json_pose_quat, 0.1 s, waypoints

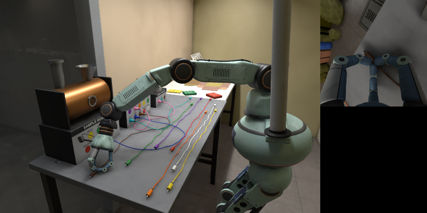R 539 506 7, -6 59 -81, 8 -80 -59, 7, tips 0 -14 131, 10 5 132, -9 4 132. Base. Camera 4 1033 534, 40 -85 -34, -91 -42 -1
{"arm": {"position": [0.539, 0.506, 0.007], "rotation": [0.310, -0.949, -0.046, 0.017], "gripper": 0.007, "thumb": [0.000, -0.014, 0.131], "index": [0.010, 0.005, 0.132], "middle": [-0.009, 0.004, 0.132]}, "base": [0.000, 0.000, 0.000]}

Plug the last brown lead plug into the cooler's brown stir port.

{"arm": {"position": [0.462, 0.520, 0.063], "rotation": [0.299, -0.950, -0.071, 0.059], "gripper": 0.000, "thumb": [0.000, -0.010, 0.129], "index": [0.003, 0.002, 0.128], "middle": [-0.002, 0.001, 0.128]}}
